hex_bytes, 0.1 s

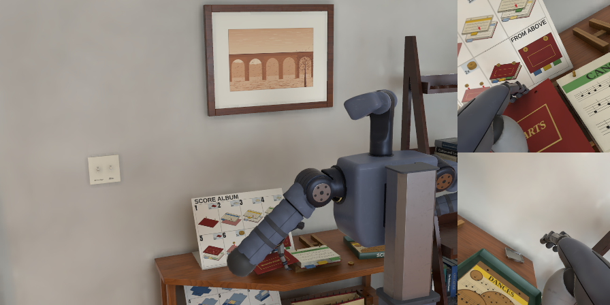R 633 754 2028, -12 85 52, -19 -53 82, 96, tips 15 -31 111, 21 125 112, 4 126 113, -12 125 109, -29 121 88. L 176 845 1884, 17 98 11, 33 5 -94, 96, tips 16 23 116, 21 -119 116, 4 -119 118, -13 -119 115, -28 -110 98. Base. Camera 886, -1 20 98, 100 3 0

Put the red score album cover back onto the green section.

8008008008008008000008008008008008008008008008008008008008008008008157FF7AF800800800000800800800800800800800800800800800800800800800800800800
